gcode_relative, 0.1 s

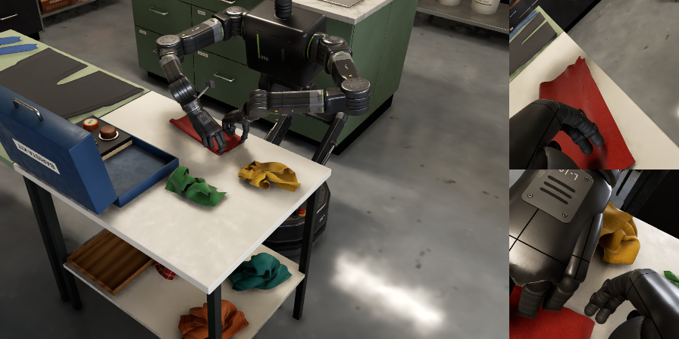R 542 66 31, -18 3 -98, 19 98 0, 38, tips 15 20 125, 23 74 125, 6 74 125, -10 41 66, -22 39 60. L 446 87 27, -1 -6 -100, 13 99 -6, 38, tips 15 -20 124, 24 -73 125, 6 -73 125, -10 -40 66, -21 -39 60. Base. Camera 1643 998 1044, -65 -45 -61, -59 81 3

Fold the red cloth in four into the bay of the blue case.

T1 G91 G1 X-0.4 Y0.0 Z-3.9 A0.0 B0.0 C0.0 S38.7
T2 G91 G1 X-0.5 Y-0.5 Z-2.9 A0.0 B0.0 C0.0 S38.4
